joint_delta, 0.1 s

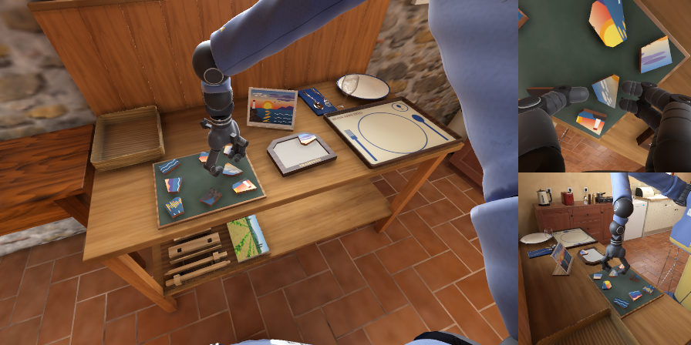R joints 114 8 -124 105 -55 15 -135, 692 72 44, 0 1 -100, 77 -64 -1, 48, tips 0 -36 159, 15 34 160, -15 35 160. Torso joints 583. Camera 135 -7 627, 66 -3 -75, -5 -100 0

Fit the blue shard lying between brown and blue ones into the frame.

R493496496495499496503499t500500500i500500500m500500501
